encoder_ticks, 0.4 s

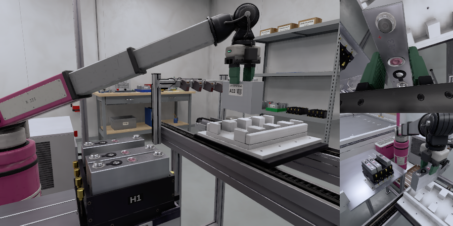R joints 39 110 227 236 0 -109 61, 677 -595 1070, 1 0 -100, 99 -17 1, 40. Camera 169 -1057 1071, 47 87 -16, 88 -48 0
2490,3294,227,236,2050,807,2743,40

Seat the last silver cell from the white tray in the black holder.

2531,3310,198,207,2046,788,2900,0
